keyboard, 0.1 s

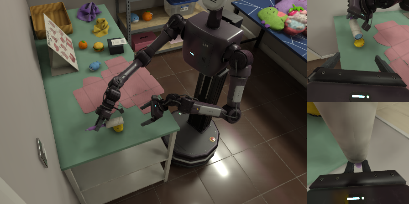R -269 1128 795, -43 67 -61, 39 -48 -79, 21. L -13 1097 865, -77 64 -4, -6 0 100, 110. Base. Camera 2015, 3 75 66, 100 -4 0

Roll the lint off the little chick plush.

R> d12 f3 s1 i4 q8 j3 x20
